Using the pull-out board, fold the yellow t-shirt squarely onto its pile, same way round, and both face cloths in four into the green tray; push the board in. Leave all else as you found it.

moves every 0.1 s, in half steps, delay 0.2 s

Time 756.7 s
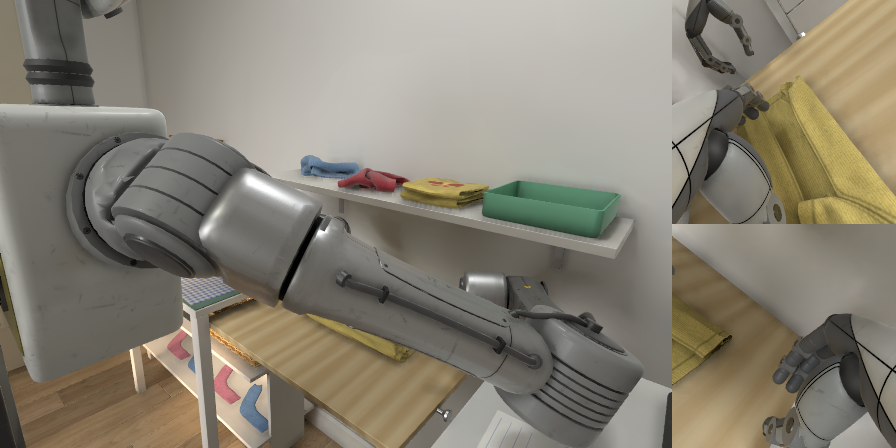C516 R575627440490599510549496587034t515526634i525576635m506576635r489576631e557559329 L522632483500600500425500566104t506539615i525358612m507357612r488357608e422554499

L499544498503500503500
L498542499503500503500
L497530497
L496516499
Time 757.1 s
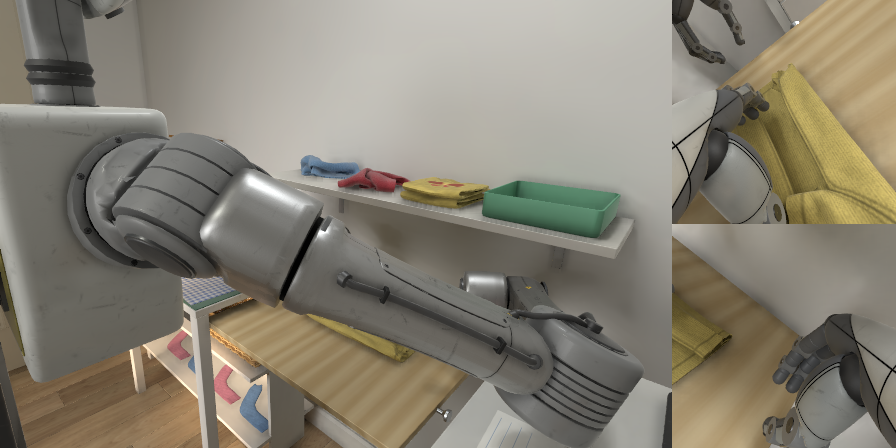C516 R575627440490599510549496587034t515526634i525576635m506576635r489576631e556559329 L522639483498600502425497566104t506539615i525358612m507357612r488357608e424557496

L498508499
L498508499
hold
hold
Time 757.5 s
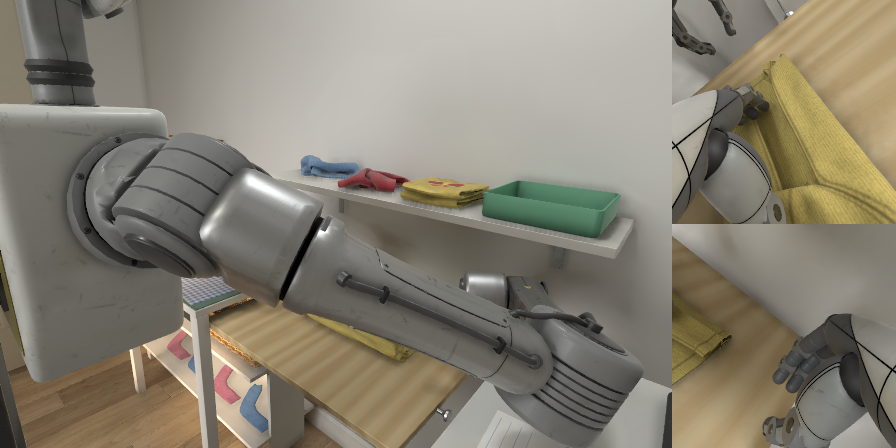C516 R575627440490599510549496587034t515526634i525576635m506576635r489576631e557559329 L522643483497600502425497566104t506539615i525358612m507357612r488357608e425559494

hold
L496502499
L496504499500498500500
L495502497500490500500t500500499
L494502492500482500500
L494502492500476500500m499501501
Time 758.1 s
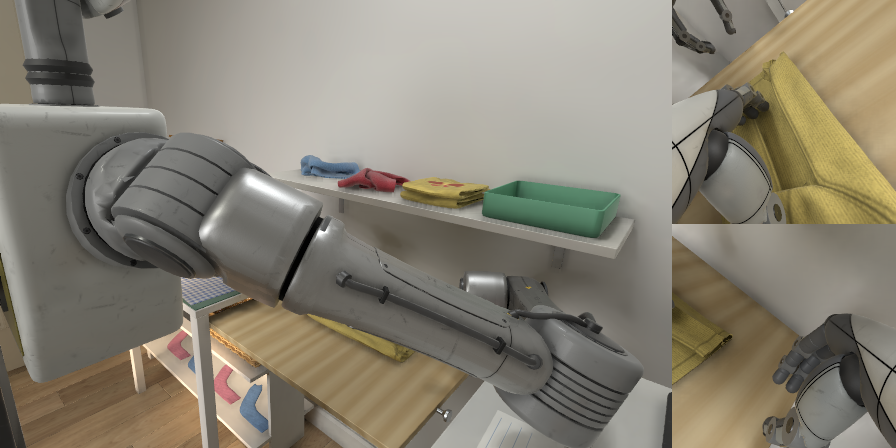C516 R575627440490599510549496587034t515526634i525576635m506576635r489576631e556559329 L522644483498600502424497565104t506539614i525358612m507357612r488357608e425560494

L494502492500476500500e488496507
L492502492500476500500e488500505
L492502490500476500500e487506503
L492504490498476499500m499502501
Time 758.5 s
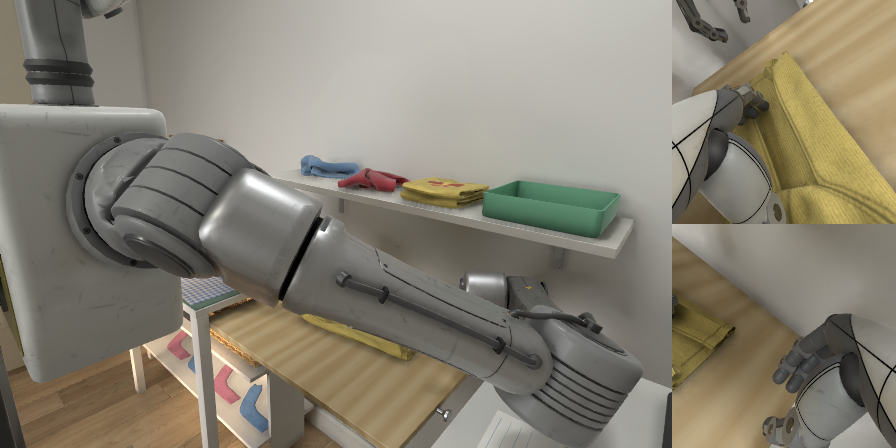C516 R575627440490599510549496587034t515526634i525576635m506576635r489576631e556559329 L522643482497600502415496553104t506539615i525358612m507356612r488357608e422559496

L494502490498476499500t500501499
L494502490500474500500
L494502490500474500500
L492502492500476500500
